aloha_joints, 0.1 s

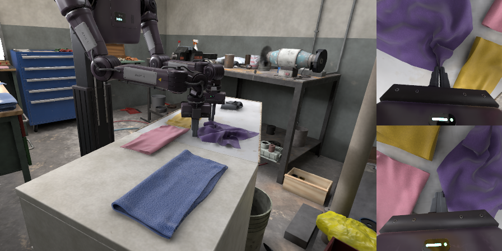R joints 24 -4 -12 65 -36 -88 -73, 540 -80 814, 1 0 -100, 85 52 1, 0. L joints 20 -5 -13 73 -11 -93 -48, 540 94 831, 1 0 -100, -95 -30 -1, 3. Torso joints 816. Base. Camera 905 -868 1160, -42 84 -34, 89 46 4
[0.345, -0.089, -0.228, 1.271, -0.188, -1.618, -0.831, 0.02, 0.413, -0.073, -0.210, 1.138, -0.629, -1.541, -1.266, 0.00, 0.816, 0.000, 0.000, 0.000]

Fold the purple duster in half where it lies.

[0.349, -0.088, -0.214, 1.285, -0.205, -1.645, -0.853, 0.04, 0.394, -0.063, -0.194, 1.157, -0.641, -1.545, -1.271, 0.04, 0.815, 0.000, 0.000, 0.000]
